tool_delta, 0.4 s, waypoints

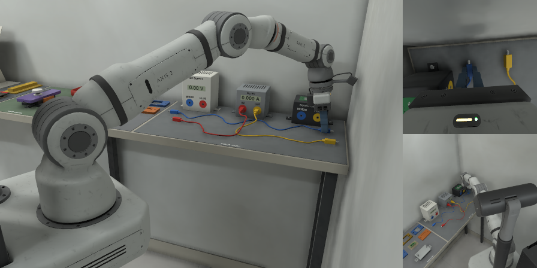R 394 383 1003, 19 98 -7, -33 0 -94, 12. Base. Camera 399, 0 38 93, 100 -1 0

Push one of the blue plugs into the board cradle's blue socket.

R505506432509500458488 B500500500
